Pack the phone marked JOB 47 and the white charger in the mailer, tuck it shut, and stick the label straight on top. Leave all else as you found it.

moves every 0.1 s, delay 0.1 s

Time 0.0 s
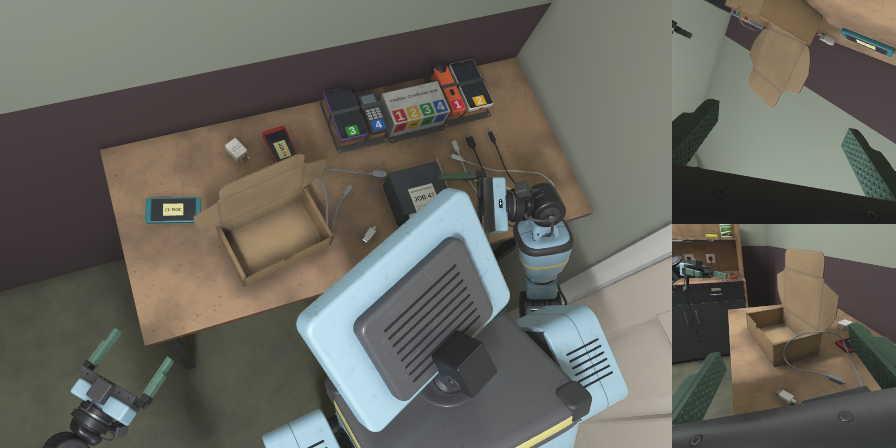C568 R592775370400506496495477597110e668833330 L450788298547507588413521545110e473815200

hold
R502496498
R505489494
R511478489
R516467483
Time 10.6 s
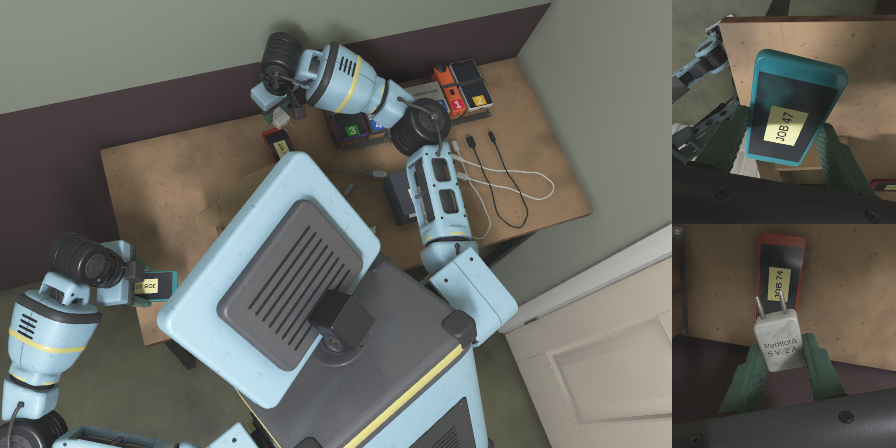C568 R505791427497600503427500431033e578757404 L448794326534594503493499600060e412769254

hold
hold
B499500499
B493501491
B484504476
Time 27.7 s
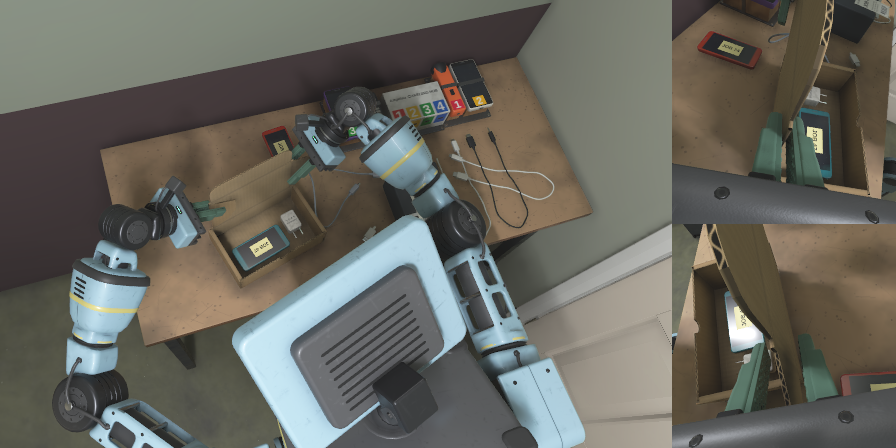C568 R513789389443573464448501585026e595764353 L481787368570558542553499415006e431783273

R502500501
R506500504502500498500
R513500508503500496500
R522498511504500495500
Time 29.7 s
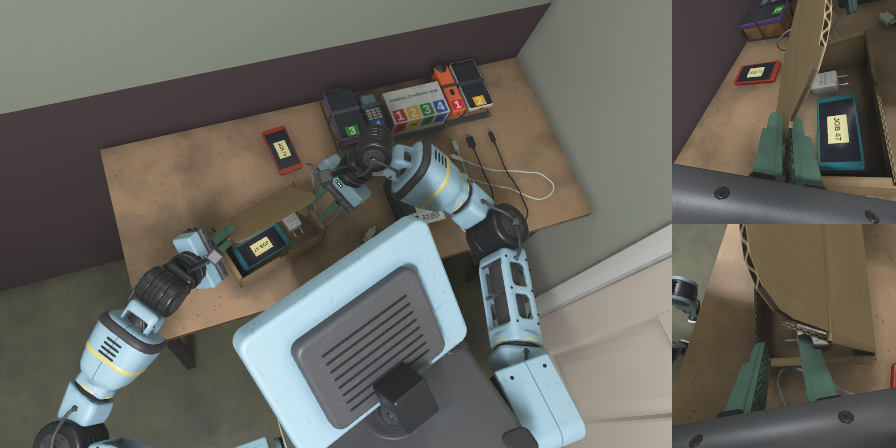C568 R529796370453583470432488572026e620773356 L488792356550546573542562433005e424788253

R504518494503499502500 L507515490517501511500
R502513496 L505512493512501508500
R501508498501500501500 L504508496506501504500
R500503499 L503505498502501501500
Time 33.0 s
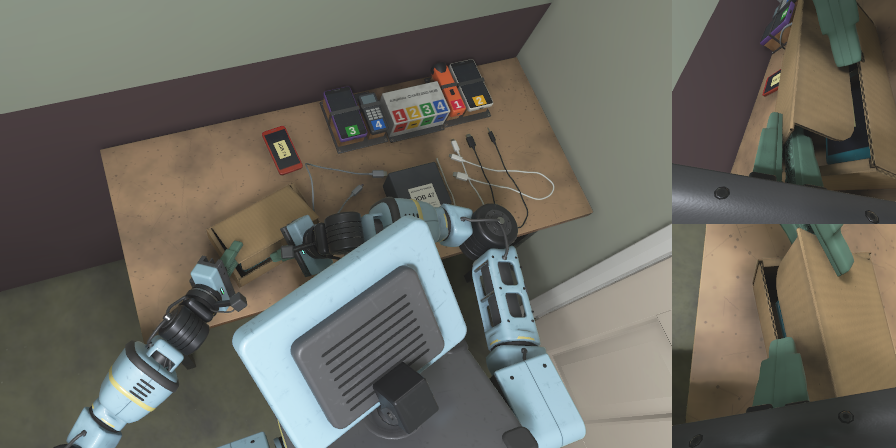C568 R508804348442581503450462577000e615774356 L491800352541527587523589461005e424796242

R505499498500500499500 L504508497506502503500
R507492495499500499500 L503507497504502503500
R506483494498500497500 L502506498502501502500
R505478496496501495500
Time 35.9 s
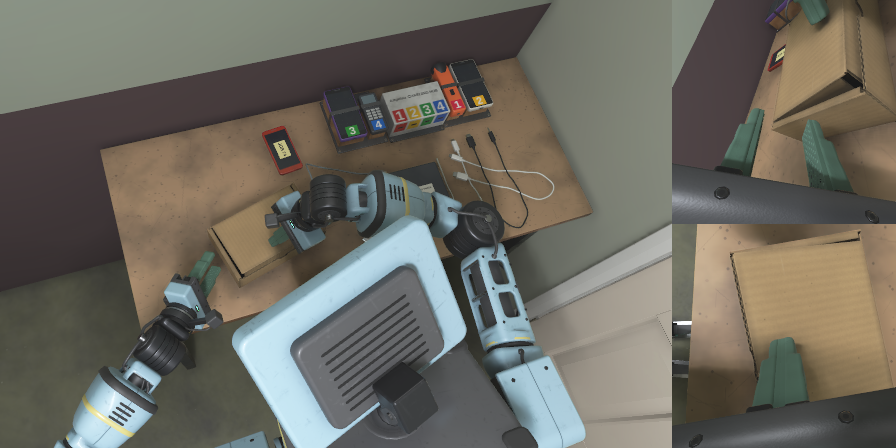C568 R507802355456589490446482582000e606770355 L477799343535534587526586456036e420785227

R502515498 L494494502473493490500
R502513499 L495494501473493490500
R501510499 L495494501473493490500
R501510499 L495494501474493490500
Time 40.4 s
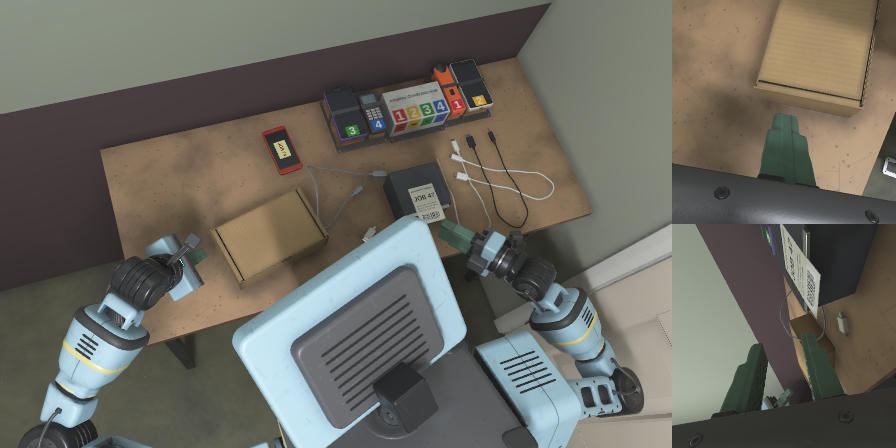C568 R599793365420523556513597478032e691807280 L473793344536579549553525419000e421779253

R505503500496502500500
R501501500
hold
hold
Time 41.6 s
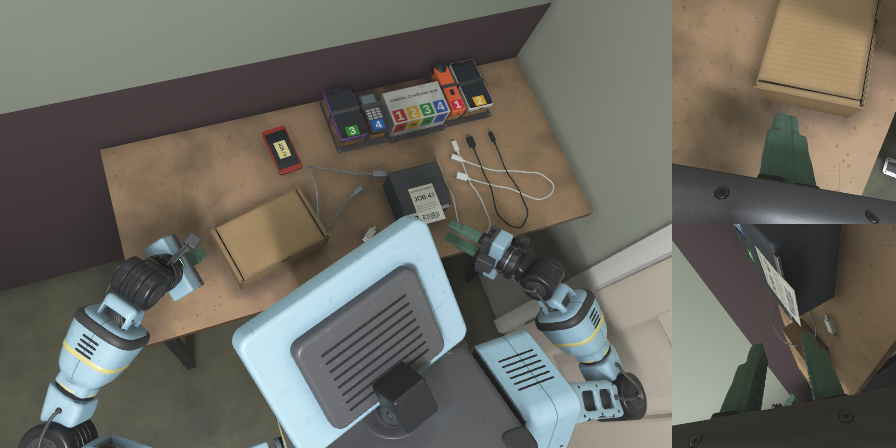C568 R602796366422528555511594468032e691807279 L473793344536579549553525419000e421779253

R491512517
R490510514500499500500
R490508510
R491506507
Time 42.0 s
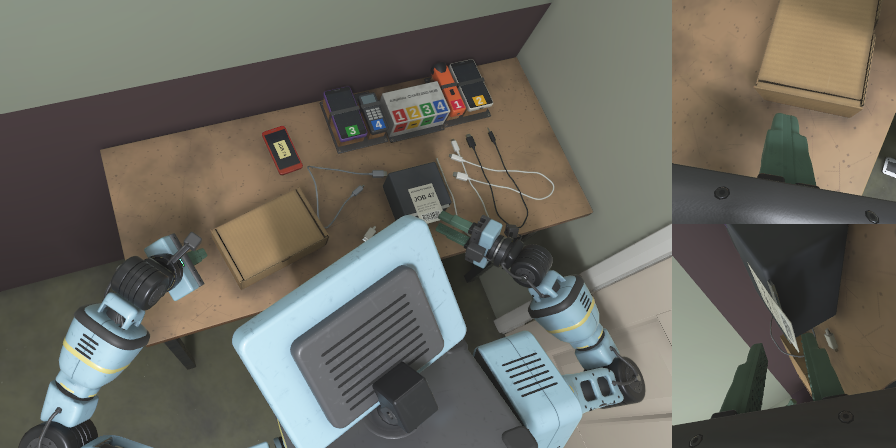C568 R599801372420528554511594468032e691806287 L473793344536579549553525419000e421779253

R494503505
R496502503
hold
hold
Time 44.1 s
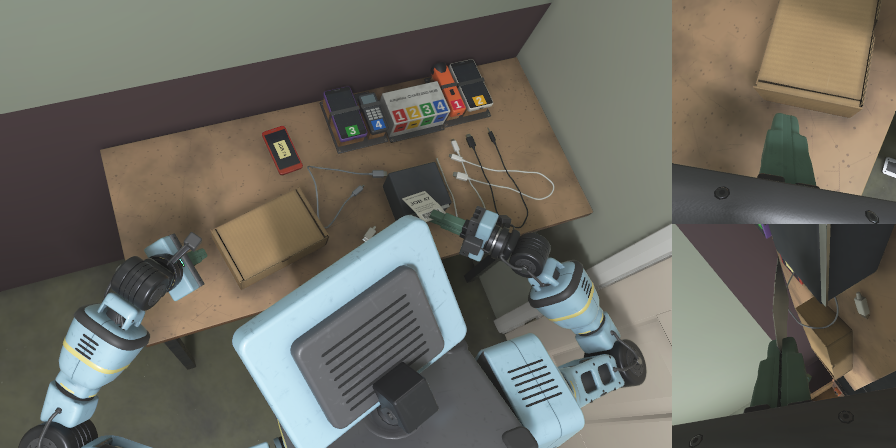C568 R589788369412519543504594465000e690803295 L473793344536579549553525419000e421779253

R463466477491486529500e462544511
R465464485489490531500e454546511
R464467495487495529500e455535515
R460475506484500523500e464517523
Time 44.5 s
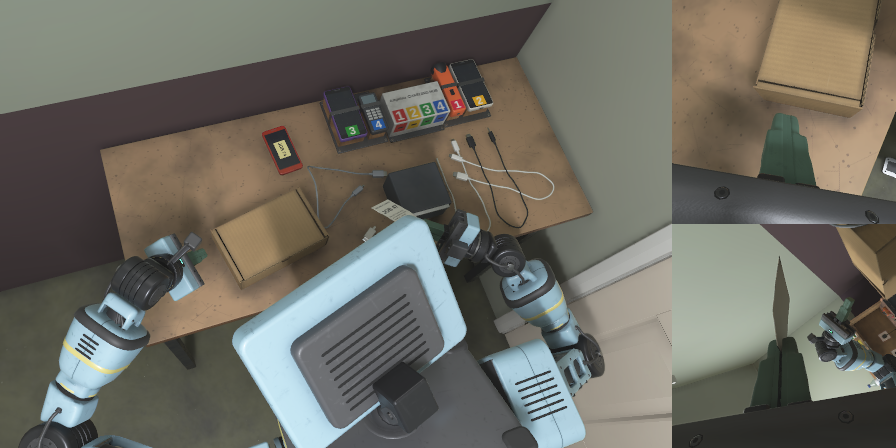C568 R573773360404482524473584452000e675820301 L473793344536579549553525419000e421779253

R464486509486502515500e482497528
R475497506491502507500e500484526
R484503504495502501500e500489517
R486504504497502499500e488504507
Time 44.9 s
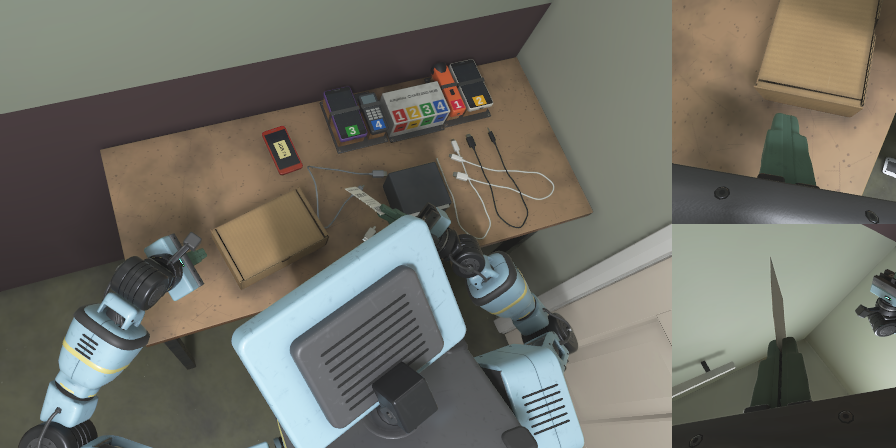C568 R559766363411463528454565439000e666821312 L473794344536579549553525419000e421779253

R485504504497502498500e475517499
R484505504496502498500e470522496
R483506504496502498500e468521496
R470512502497502493500e457521499 L503500502
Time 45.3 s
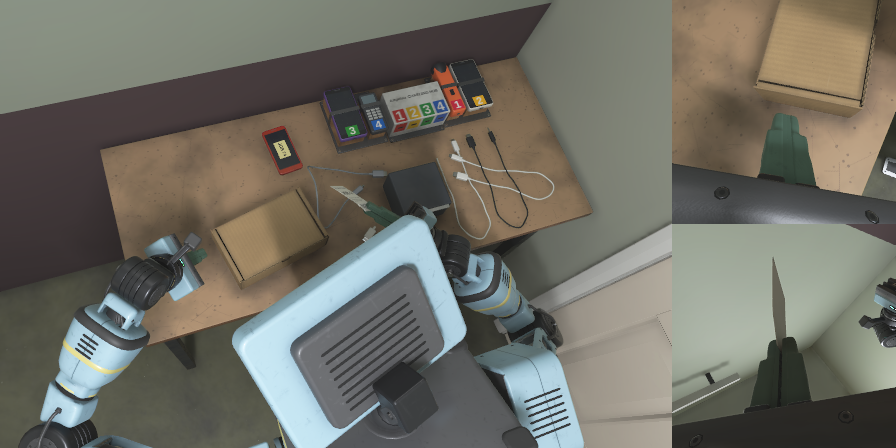C568 R551768365412466533453561437000e657826314 L473793344536579549553525419000e421779253

R456520498499502485500e447518503 L506500505498500500500
R450526492503501479500e451509509 L512502512495501500500
R451528488507500476500e460499515 L520502520492501499500
R455528486512499474500e469491521 L526502525490501499500
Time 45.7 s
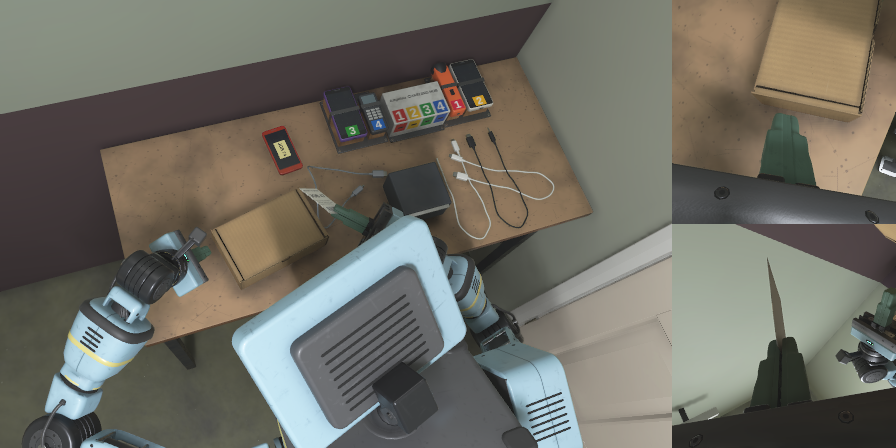C568 R534775364408484536464569437000e637833316 L476794347536581546553523418000e423779258

R460527484517498473500e473485525 L529503528489501499500
R467524486519498473500e477482526 L529503527488501500500
R474519488519498476500e479481524 L527502525489501500500
R483512492516498482500 L521501520492500500500
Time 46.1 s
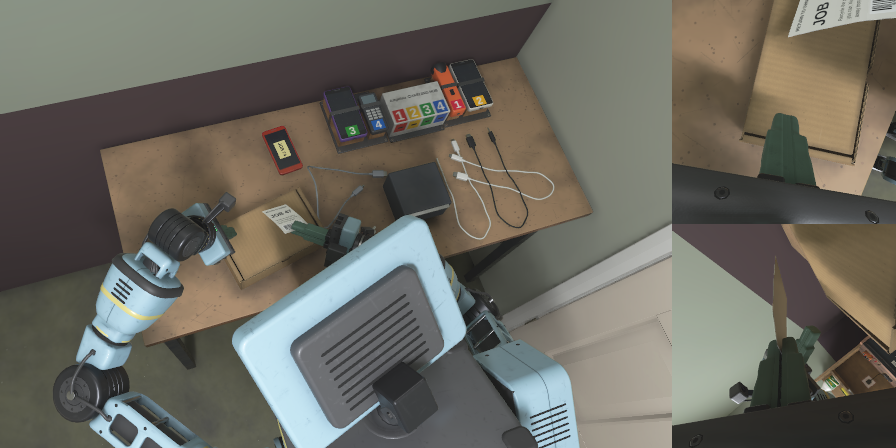C568 R515787359407515535498589454000e625828326 L489795358537588531551508415000e433778279

R490507496511498488500 L513501513495500500500
R495503498506499494500 L506500506
L502500502
hold
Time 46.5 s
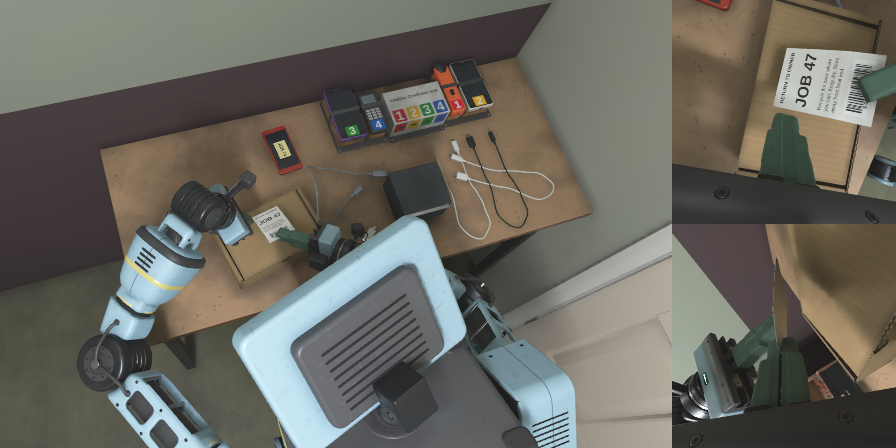C568 R510791357411528537517594471000e620823332 L495796364537590522551501414000e441776288

R500500500
L500500500
R500504500 L503501502500500499500
R499508500 L507504505
R498513500 L514507510
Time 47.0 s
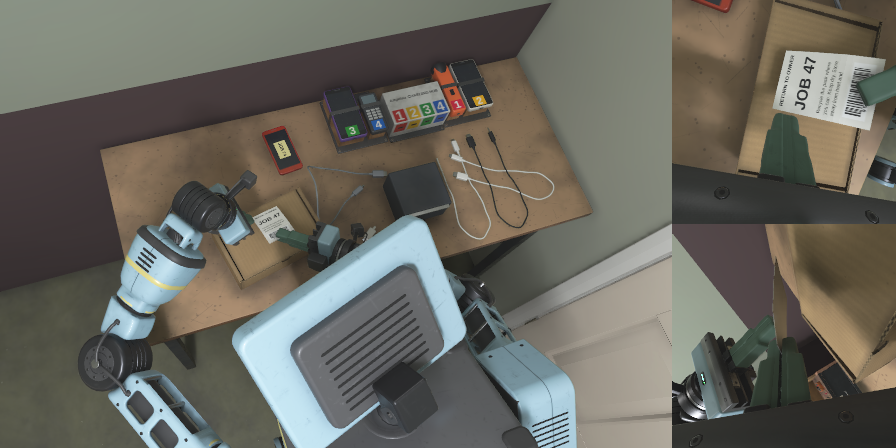C568 R509791356411528536517594471000e620823332 L496796364538590523551501414000e441776289

R498517500 L519510513
R499517499 L518512512499499500500
R500516498e506505494 L514513510
R501513498 L508514506
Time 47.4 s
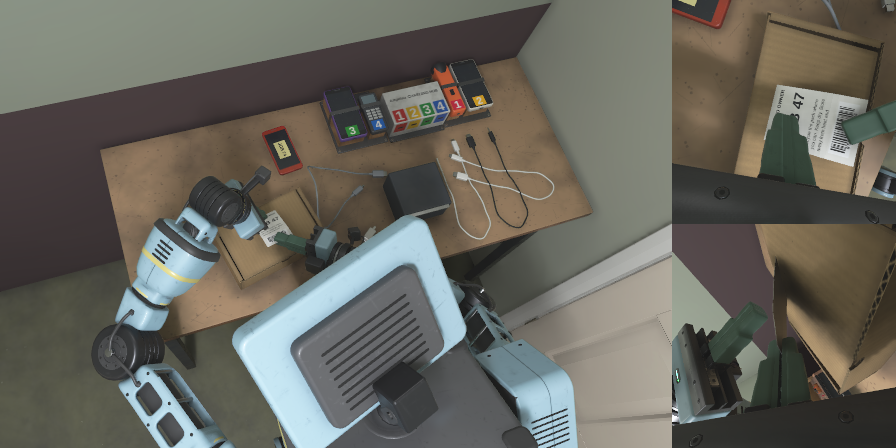C568 R509798357411528536517594471000e621826328 L503800369538590522551500414000e446777293

R502509498 L503516503
R501505498 L501516500
L500513500
L500509500
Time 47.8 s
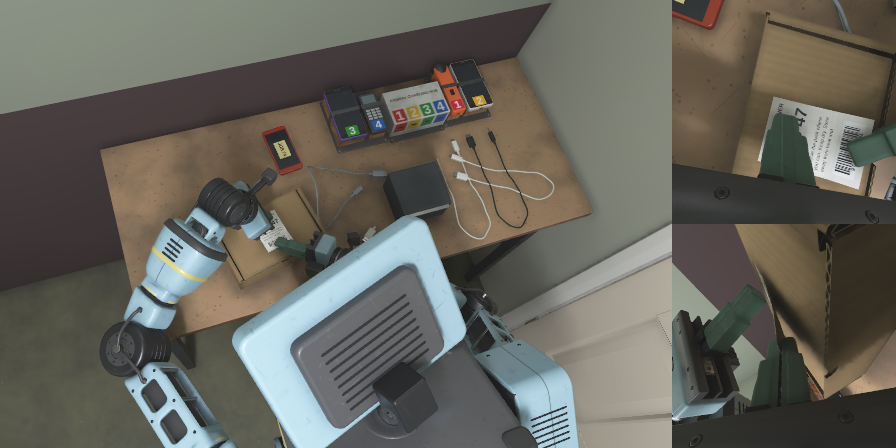C568 R509802356411528537517594471000e623828326 L506806370538590522551500414000e448781294

R500500500499500500500 L500508500500500500500
L500509500
hold
hold
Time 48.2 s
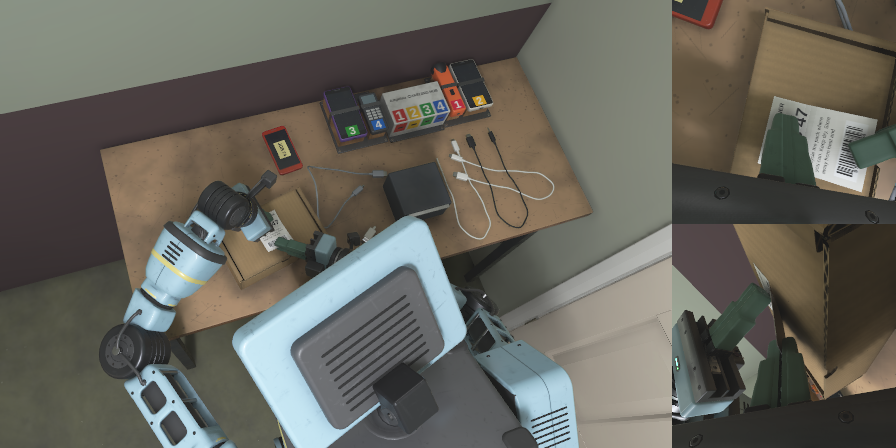C568 R509802356411528536517594470000e623828326 L506807370538589523551500414000e447782293

R500500500500500500513
hold
hold
hold
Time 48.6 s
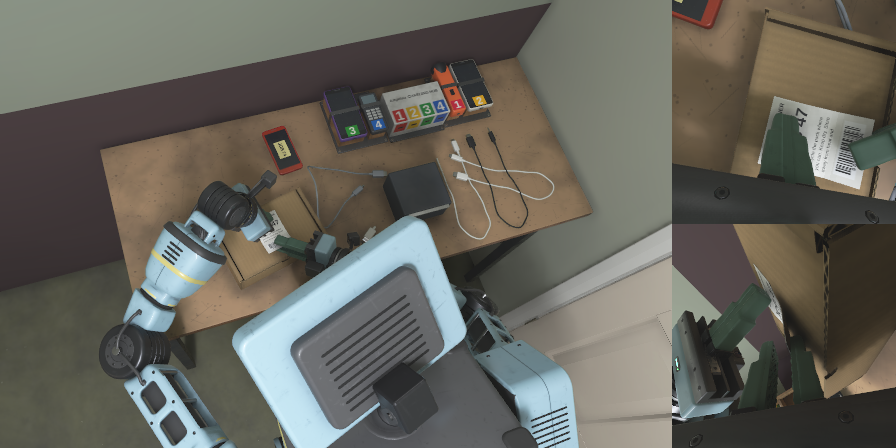C568 R509802356411528537517594470013e623828326 L506807370538589523551500414000e447782293

R501499498
R503499496
R507498495500501499500 L500508501
R511496499500503500500 L500505501
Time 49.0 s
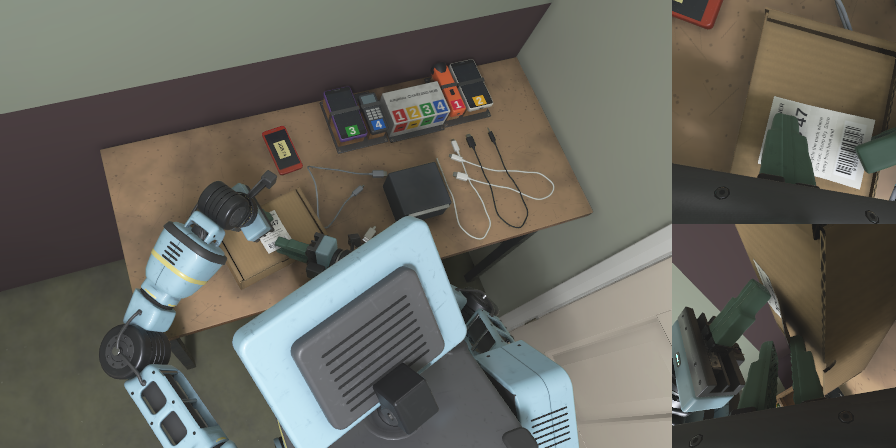C568 R510802354411528536517594470013e624828326 L506807370538589523551500414000e447782293

R515495511500505500500e509498501 L501502499
R517494528500508500500e510494506 L503497496
R519494539500510500500e509493507 L506494490
R520494544500511500500e508494506 L510495484
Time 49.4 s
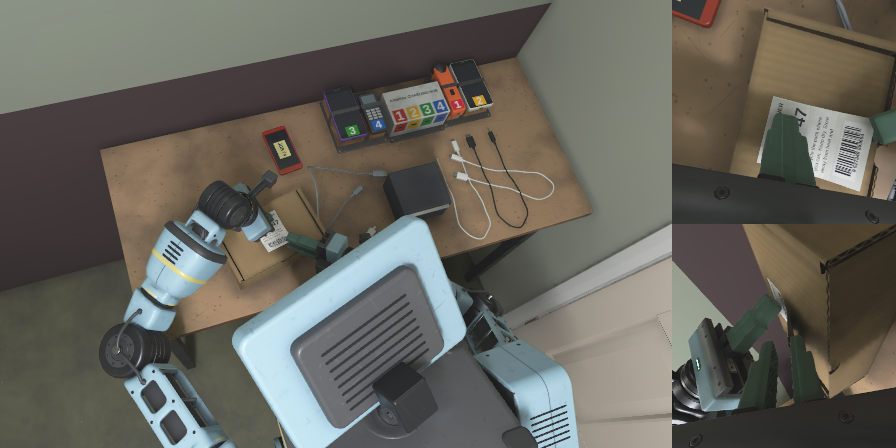C568 R516800359414528543515594469013e627828326 L506807369538590522551500414000e447781294

R520494545500511500500e506494506 L510501485
R519495544500511500500e504493507 L505508492
R517496537500510499500e503494506 L502509497
R512497526500507499500e501496504
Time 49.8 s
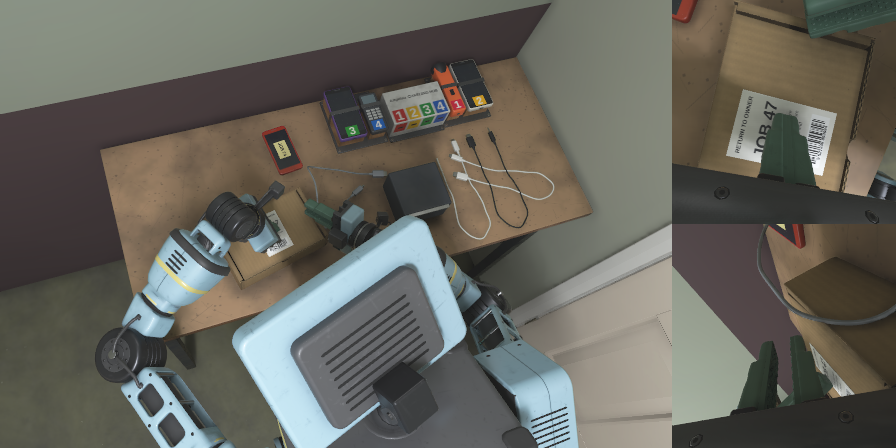C568 R525797376421528555510594467013e630825329 L509806364538590523551500414000e446783292

R506498514500504500500e500498502 L501502499
R502499506 L502497498
L504493493e498494500
L508494487e496496497
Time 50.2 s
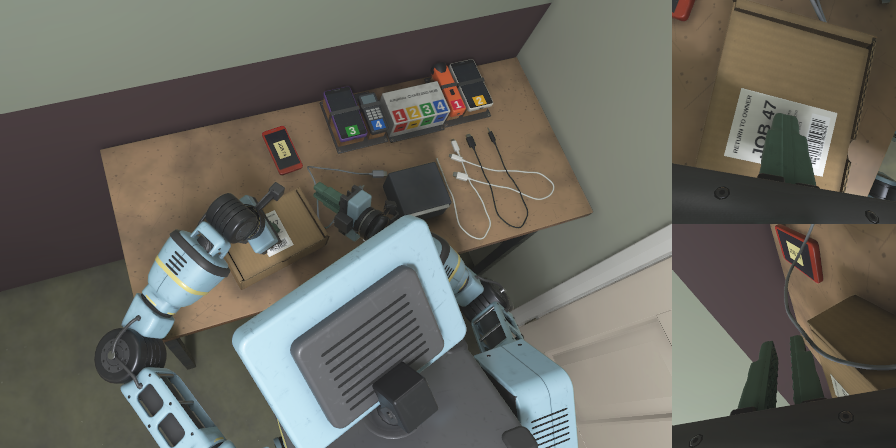C568 R530796386427529562508594466013e631823330 L510807363538590523552500414000e446783291

L510500485e496501496
L508506489
L504509494
L502507497
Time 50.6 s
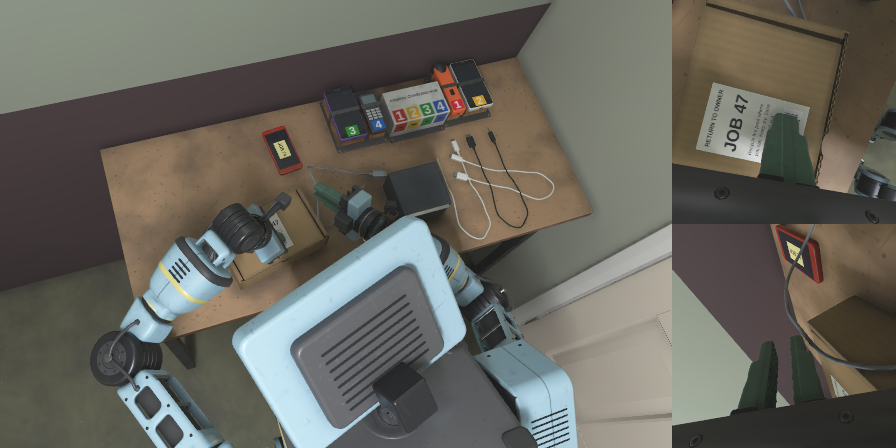C568 R530796385427529562508594466013e631824330 L513807358538590523551500414000e444783290

L501500499
L501491499
L500481500
L500477500
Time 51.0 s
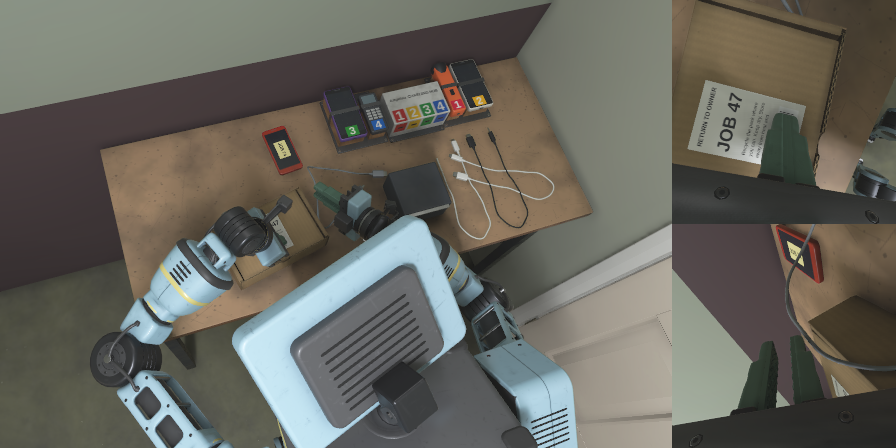C568 R529796386427529562508594466013e631824330 L513807357538590522551500414000e444783290

L500483500
L500492500
hold
hold
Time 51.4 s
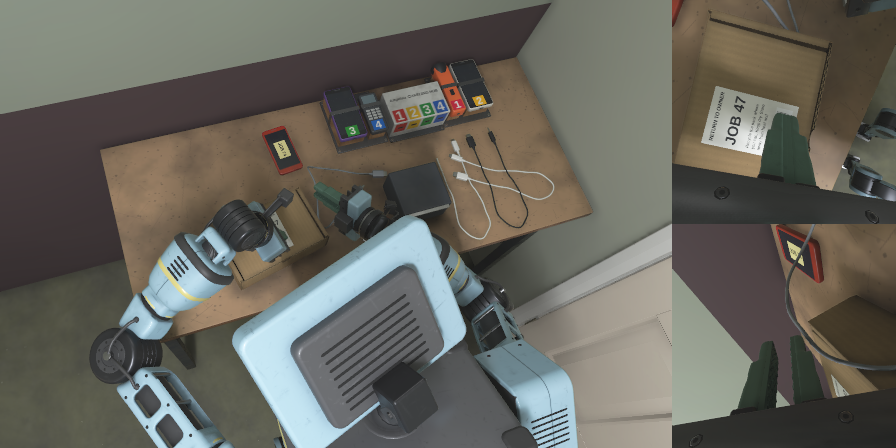C568 R529796385427529562508594466013e631824330 L513799357538590522551500414000e444779291

hold
R504495500500500500540 L494497496500500500540
R509488500500500500540 L487493492500500500540
R515478501501500500540 L479488486500500500540
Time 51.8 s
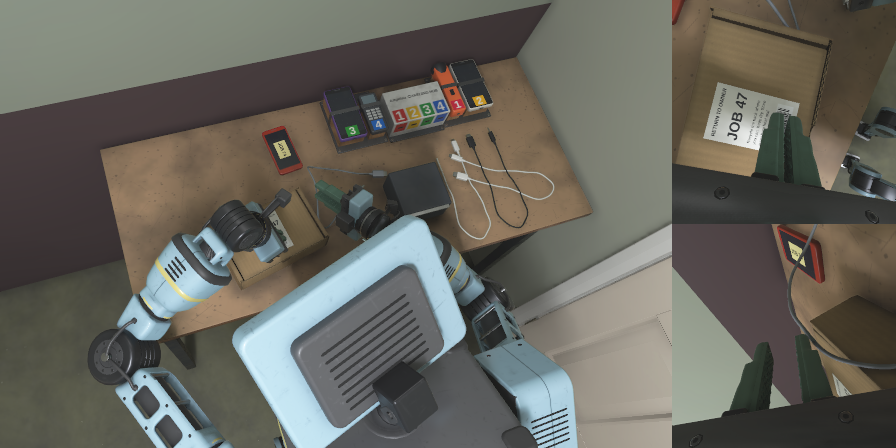C568 R531794385427529562508594466029e631823331 L511798356538590522551500414011e444779291

R520473502500500500534e512486510 L472484481500500500540
R518476501e512485510 L468482479500500500538
R513481501e509489508 L470483479
R507490501 L477488484
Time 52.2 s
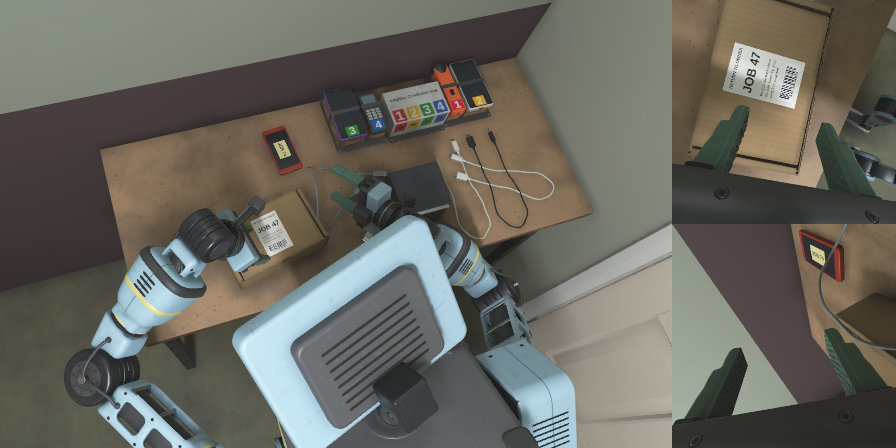C568 R538785386427528562507594466070e636818334 L500792350538590523552500414061e436776283

R503496501 L485492490
L493496495
hold
L500500500
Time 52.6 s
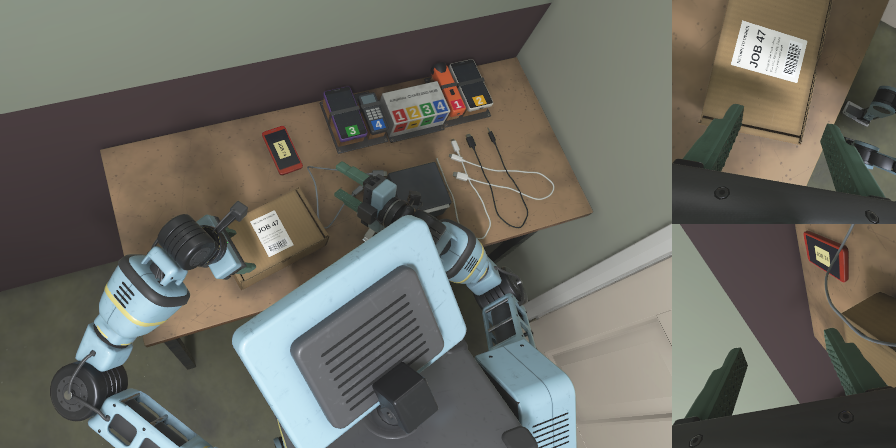C568 R540782386427528562508594466070e637817335 L493788345538590522551499414070e432775277

hold
hold
hold
hold
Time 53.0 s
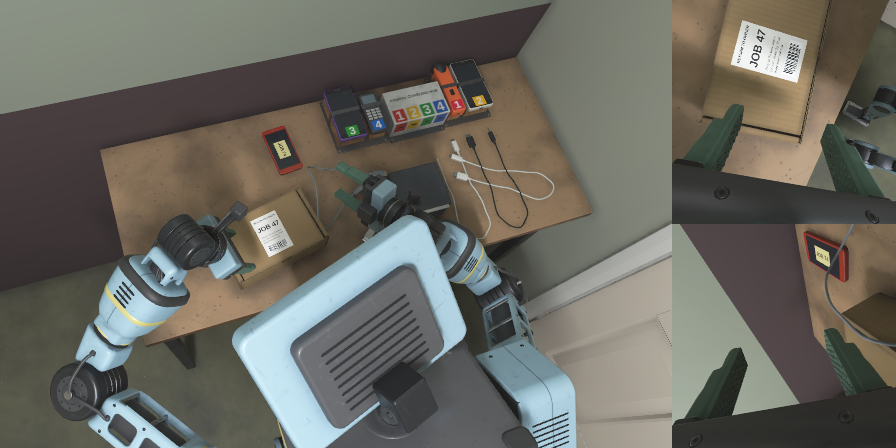C568 R540782386427528562508594466070e637817335 L493788345538590522551499414070e432775277

hold
hold
hold
hold
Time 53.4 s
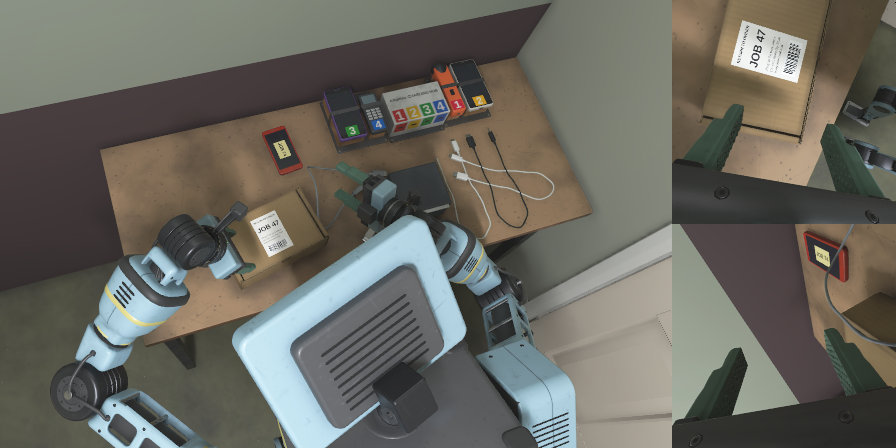C568 R540782386427528562508594466070e637817335 L493788345538590522551499414070e432775277

done
